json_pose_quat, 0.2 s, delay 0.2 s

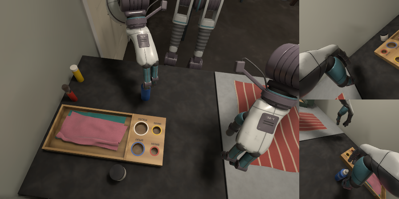R 605 -180 162, 0 0 -100, 90 44 0, 74, tips 21 11 153, 30 105 155, 6 105 155. L 807 116 174, 0 1 -100, -99 12 0, 50, tips 21 -23 153, 30 -93 154, 6 -93 154. Base. Camera 970 -109 625, -49 -7 -87, -21 98 4
{"right": {"position": [0.605, -0.180, 0.162], "rotation": [0.000, -0.531, -0.847, 0.000], "gripper": 0.074, "thumb": [0.021, 0.011, 0.153], "index": [0.030, 0.105, 0.155], "middle": [0.006, 0.105, 0.155]}, "left": {"position": [0.807, 0.116, 0.174], "rotation": [0.000, -0.665, 0.747, 0.003], "gripper": 0.050, "thumb": [0.021, -0.023, 0.153], "index": [0.030, -0.093, 0.154], "middle": [0.006, -0.093, 0.154]}, "base": [0.000, 0.000, 0.000]}

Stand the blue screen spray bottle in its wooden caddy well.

{"right": {"position": [0.610, -0.181, 0.120], "gripper": 0.061, "thumb": [0.021, 0.017, 0.153], "index": [0.030, 0.097, 0.155], "middle": [0.006, 0.097, 0.155]}, "left": {"position": [0.808, 0.116, 0.174], "index": [0.029, -0.093, 0.155]}}
